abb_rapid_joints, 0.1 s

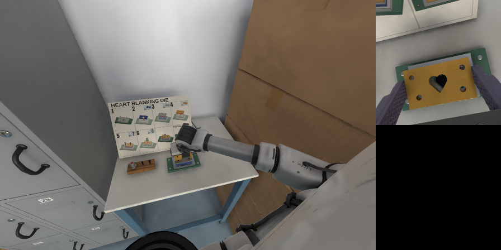R joints 103 102 -89 138 -102 66 55, 606 -201 81, 42 -11 -90, -25 -97 -1, 86. Torso joints 622. Base. Camera 246 -40 575, 69 -36 -63, -47 -89 0
MoveAbsJ [102.6,101.7,-88.7,137.7,-102.0,66.1,55.3], vmax, fine, tool0;
g_MoveTo 85.7;
Set_torso [622.0];
Set_base [0.0,0.0,0.0];

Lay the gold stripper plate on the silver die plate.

MoveAbsJ [102.7,101.5,-89.1,137.7,-102.5,66.0,55.3], vmax, fine, tool0;
g_MoveTo 73.0;
Set_base [-0.1,0.0,0.0];
